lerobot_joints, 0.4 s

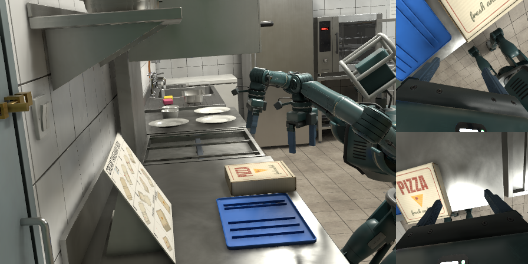R joints 130 36 -103 91 -67 94 53, 482 -168 172, 20 0 -98, 0 -100 0, 100. L joints 126 44 -89 107 -56 105 17, 364 170 171, 1 -2 -100, -77 -64 1, 100. Torso joints 248. Base. Camera 764 1690 575, -4 -98 -21, -100 5 -7
{"right_j1.pos": 130.1, "right_j2.pos": 35.8, "right_j3.pos": -103.3, "right_j4.pos": 90.5, "right_j5.pos": -67.4, "right_j6.pos": 93.8, "right_j7.pos": 53.0, "right_grip.pos": 91, "left_j1.pos": 126.3, "left_j2.pos": 44.0, "left_j3.pos": -89.1, "left_j4.pos": 106.8, "left_j5.pos": -56.4, "left_j6.pos": 105.5, "left_j7.pos": 17.4, "left_grip.pos": 91, "t1.pos": 247.8, "forward.pos": 0.0, "left.pos": 0.0, "turn_left.pos": 0.0}

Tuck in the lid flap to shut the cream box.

{"right_j1.pos": 130.1, "right_j2.pos": 35.8, "right_j3.pos": -103.3, "right_j4.pos": 90.5, "right_j5.pos": -67.4, "right_j6.pos": 93.8, "right_j7.pos": 53.0, "right_grip.pos": 91, "left_j1.pos": 126.4, "left_j2.pos": 44.2, "left_j3.pos": -89.2, "left_j4.pos": 106.6, "left_j5.pos": -56.3, "left_j6.pos": 105.9, "left_j7.pos": 17.9, "left_grip.pos": 91, "t1.pos": 247.8, "forward.pos": 0.0, "left.pos": 0.2, "turn_left.pos": 0.0}
